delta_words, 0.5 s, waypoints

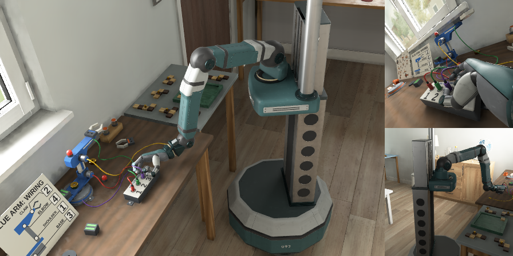R -306 1130 1186, -34 32 -88, -94 -5 34, 14, tips 17 27 107, 17 69 107, 6 44 74. Base. Camera 1896, -6 61 79, 100 9 0

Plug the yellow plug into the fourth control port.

R right 62 up 37 away 55 tipaway 4 cw 7 tipright 29 close 1t500500500i500498500m500500500 B500500500
